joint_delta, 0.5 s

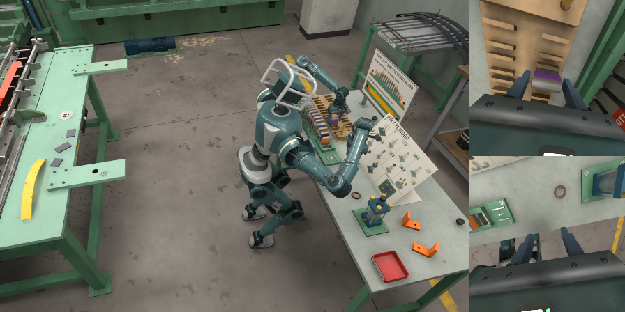R joints 154 73 -115 120 -55 113 -130, 290 -321 1091, -1 0 -100, 0 -100 0, 54. L joints 116 34 -118 101 -71 74 -31, 461 149 904, 0 1 -100, -100 1 0, 64. Torso joints 306. Base. Camera -487 -1217 2229, 14 67 -73, 98 -22 -1

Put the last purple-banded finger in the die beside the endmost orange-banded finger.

L501500502500501503500476 B500500500
